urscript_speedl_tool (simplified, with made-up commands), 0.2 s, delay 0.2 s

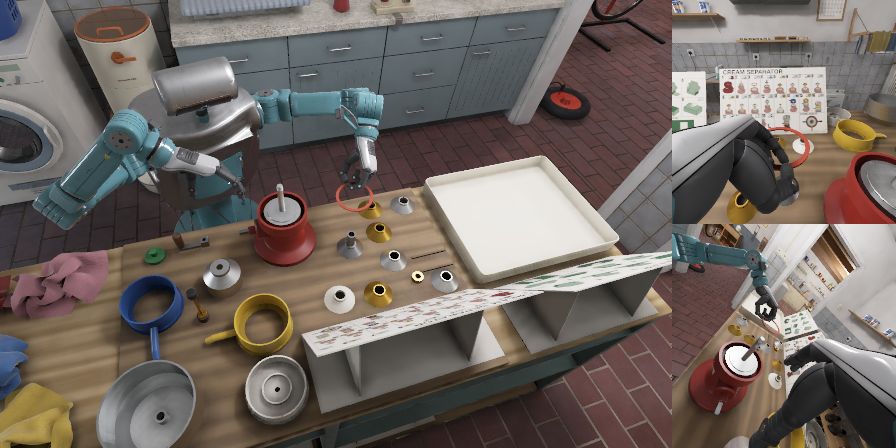R -251 672 610, 17 99 -1, 98 -17 -5, 96, tips 15 -12 123, 21 106 124, 4 106 125. L 59 758 720, -53 77 -35, -56 -1 83, 0, tips 18 -35 106, 19 -53 108, 7 -44 69. Base. Camera 1767, 3 79 61, 100 -4 0

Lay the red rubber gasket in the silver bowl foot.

right: speedl(in_tool([0.000, 0.000, 0.000, 0.00, 0.00, 0.00]), a=5)
right: rq_move(0)
right: set_thumb([0.000, 0.000, 0.000])
right: set_index([0.000, 0.000, 0.000])
right: set_middle([0.000, 0.000, 0.000])
left: speedl(in_tool([0.215, 0.108, 0.036, -0.10, 0.03, 0.13]), a=5)
left: rq_move(255)
left: set_thumb([0.000, 0.000, 0.000])
left: set_index([0.000, 0.000, 0.000])
left: set_middle([0.000, 0.000, 0.000])
set_base([0.000, 0.000, 0.00])
